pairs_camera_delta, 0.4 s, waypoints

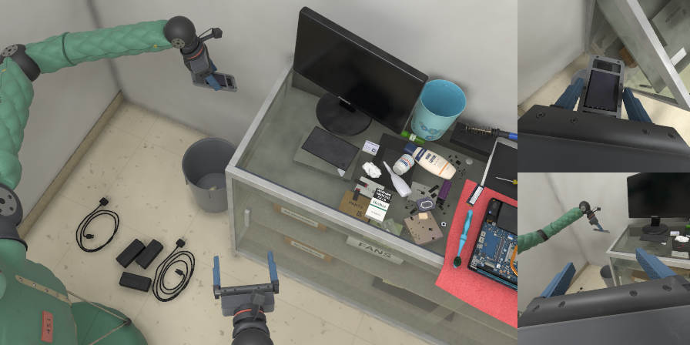R -34 197 1221, -10 -78 62, 99 -8 7, 110. L -136 -294 1677, 40 46 79, 20 80 -57, 71. Camera 2156, 2 -47 -88

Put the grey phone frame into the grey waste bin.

R: position x=+0 y=+0 z=+0 | L: position x=-30 y=+55 z=+153 rotation rx=-1.4 ry=-22.4 rz=-13.2 grip=-10
